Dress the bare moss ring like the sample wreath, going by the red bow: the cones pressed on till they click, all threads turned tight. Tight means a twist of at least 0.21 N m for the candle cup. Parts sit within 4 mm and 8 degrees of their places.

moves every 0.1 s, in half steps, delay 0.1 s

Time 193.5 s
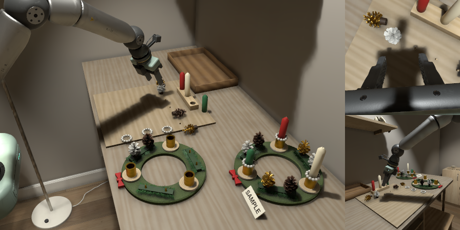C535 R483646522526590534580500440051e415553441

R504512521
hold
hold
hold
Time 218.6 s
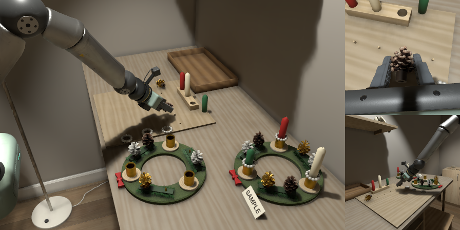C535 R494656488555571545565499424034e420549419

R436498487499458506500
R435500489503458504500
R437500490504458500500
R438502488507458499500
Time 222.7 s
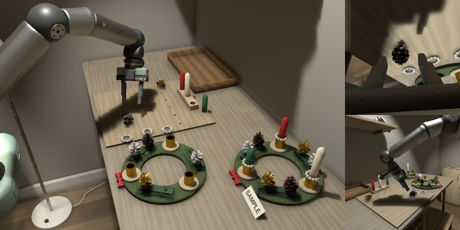C535 R462653491494586449599500488049e420566452

R499506502458500506500
R498510495466500504500
R499506493480498503500
hold
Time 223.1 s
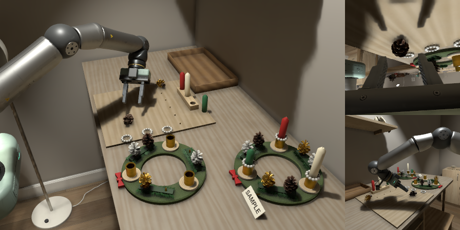C535 R462654491491565425599500488049e420583465

R501500498500500500500
hold
hold
hold
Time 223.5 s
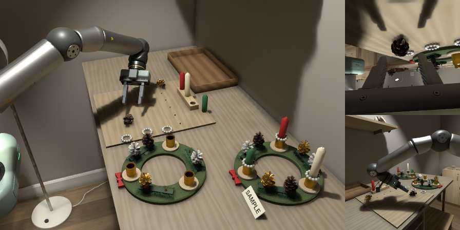C535 R462654491491563423599500488049e420585466

hold
R501500498
hold
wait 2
R498506492500510500500
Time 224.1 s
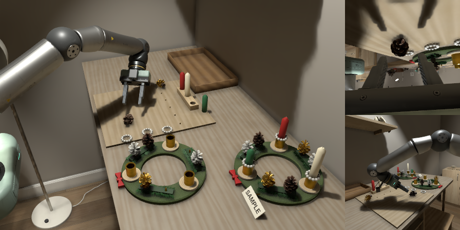C535 R462654491491563423599500488049e420585466

R494514483498518499500
R494522474500514500500
R492526468
R492526466
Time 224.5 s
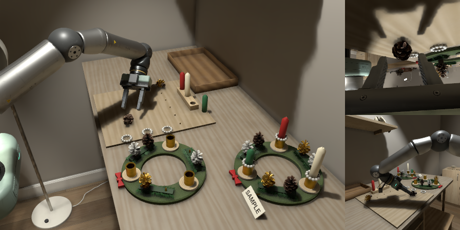C535 R461658486484563424598500479049e422585464

R493528467
R494526469
R494522474
R497512485
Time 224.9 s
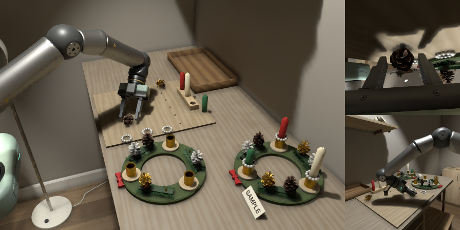C535 R459664479484563424598500479049e423581461

hold
R500500500
R500500500500500500475
hold
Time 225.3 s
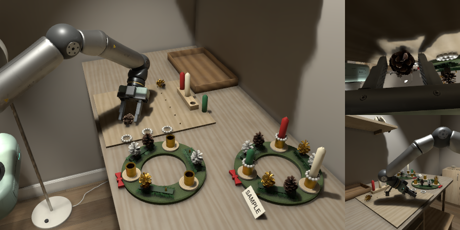C535 R459665478484563424598500479046e423580460

hold
hold
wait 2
R500492500
R500484500
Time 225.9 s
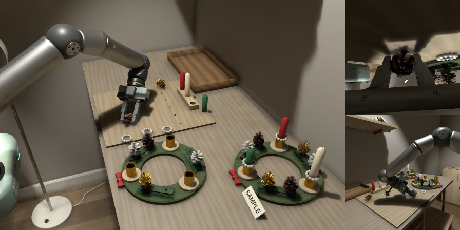C535 R459665478484563424598500479034e423580460

R502470497502500501500
R504456489505500503500
R513444468516496509500
R524438449528494516500
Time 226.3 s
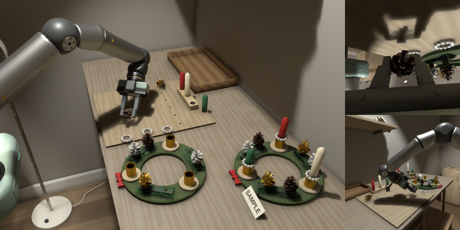C535 R460657476483566426598502480034e423575457

R532446431538492519500
R536460424541488521500e509430388
R536470419544486520500
R537478420547486519500
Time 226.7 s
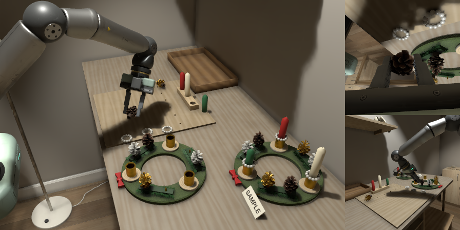C535 R467646460478581446597521491034e424559437

R537484420548486517500
R538490418548484517500
R538492418547484515500
R537496420548484513500
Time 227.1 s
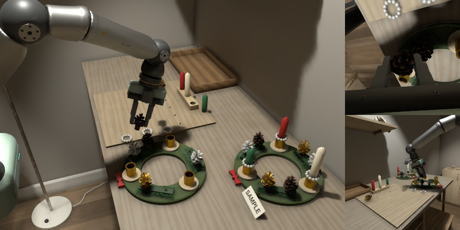C535 R475643442471593476594533513034e424550414

R537498420549484511500
R538500418548484508500
R537504420549482507500
R537506420550482505500
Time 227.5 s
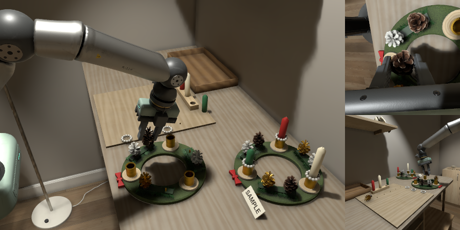C535 R483643424465594507588530536034e425551393

R537510420551484503500
R537514420549486502500
R537522422547486501500
R535530428547488498500
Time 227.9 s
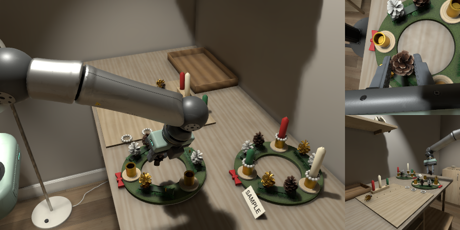C535 R491645406461584537582514555034e429562373

R525536447533492498500
R514536471517494498500
R506528490507498499500
R502520497
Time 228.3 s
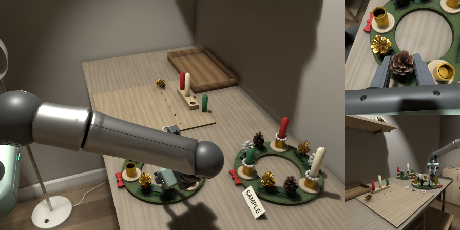C535 R496653396460575552579500562034e434577361

R498510499
hold
R500500500
hold
hold
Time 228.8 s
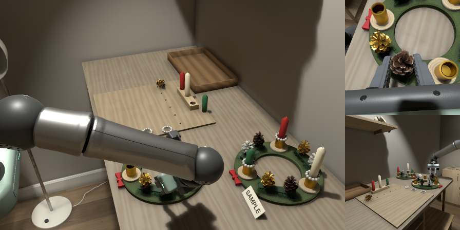C535 R496654396460575552579500561034e435579360

hold
R500502500506498494500
R499502502512498491500
R499502502515500490500
R501502503513502489500
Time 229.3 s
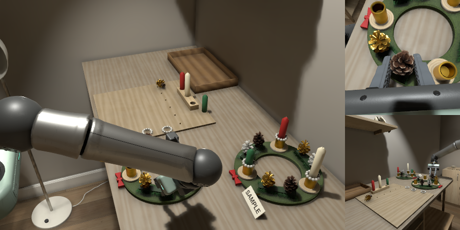C535 R496655396462574555578494562034e434579358

R500508500508502493500
R500512500
R500514500
R500514500
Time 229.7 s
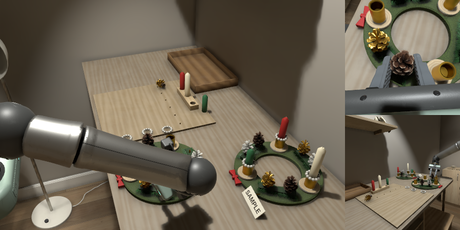C535 R496657397466572560579486560034e432580355

R500516500
R500516500
R500524500
R500526500
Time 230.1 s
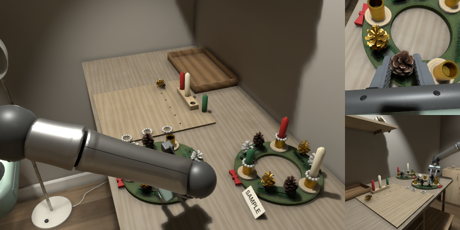C535 R496658396466572561579486560034e433581355

R500528500
hold
hold
R500516500
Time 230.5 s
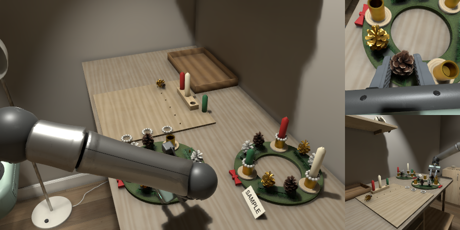C535 R496658396466571561579486560034e433582355

R500504500
R500498500
R500494500
R500492500498498499500
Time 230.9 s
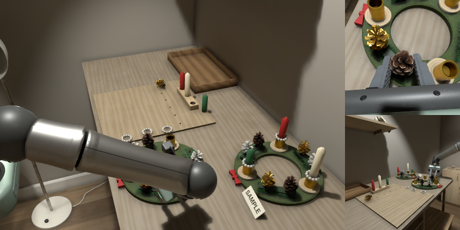C535 R496658396466572561579486560034e432581355

hold
hold
hold
R498500499
R498502499500498500513
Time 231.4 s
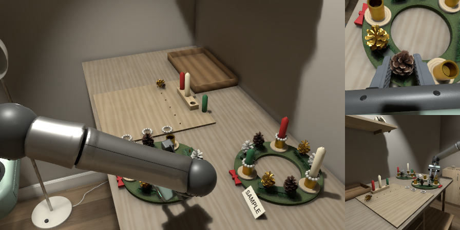C535 R496658397466573560579487560034e432580355

R500502500
R500500500500498500500
hold
hold
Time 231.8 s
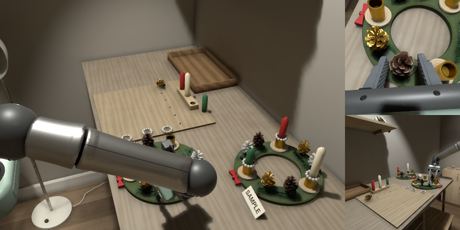C535 R496658397466572560578486561047e433581355

hold
R501478494
R502454488
R502440488
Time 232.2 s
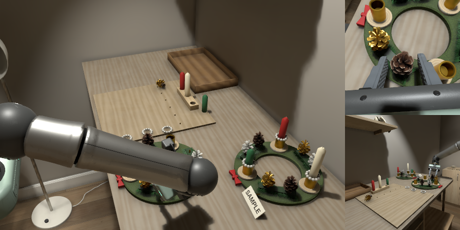C535 R496655396466572560578486561047e432580355

R502436497500502500505
R499444531497504501500
R496460573495504502500
R494476597493506501500
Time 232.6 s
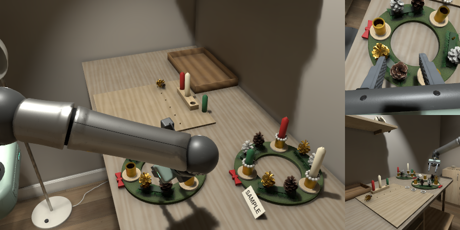C535 R496642399467573559579487560052e429573357

R495486600494506499500
R493492599494506499500
R494498602495506502500
R494498602495506502500
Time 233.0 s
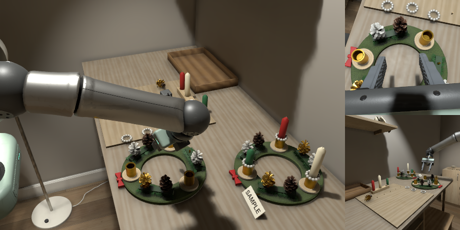C535 R495639422470576557582490557052e429566367

R494502602494508499500
R494504602494508499500
R494504602494506499500
R494506602494506499500
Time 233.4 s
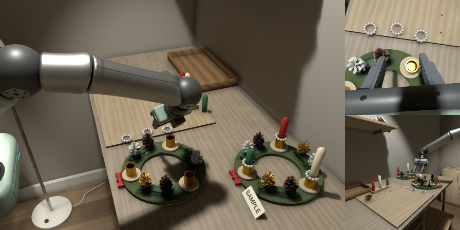C535 R494640445472579555585493553052e432563378

R492506601496506500500
R493506599496508500500
R495508600494508499500
R494508602494506499500
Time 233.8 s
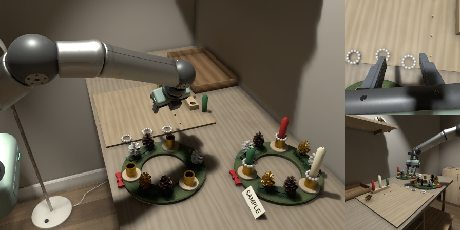C535 R493641467475581553587495548052e434562390

R494510602496506500500
R492512601496508500500
R492512601494508499500
R494512602494506499500
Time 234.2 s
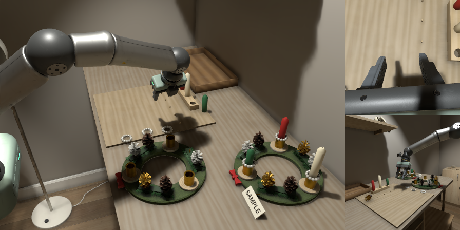C535 R491643490478584550590497544052e437565405

R494514602496506500500
R493514599496508500500
R493516599494508499500
R492518601495506497500
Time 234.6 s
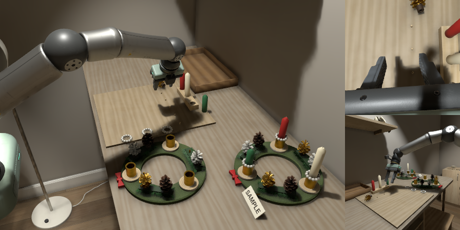C535 R490646513480586547592499539052e438571422

R493520599497506498500
R492520596497508498500
R492524589497506498500
R492524569498504499500
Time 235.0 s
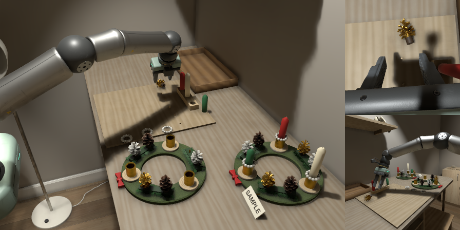C535 R488651535483588545594500535052e437582441

R496522544498504499500
R499510522
hold
R501500498
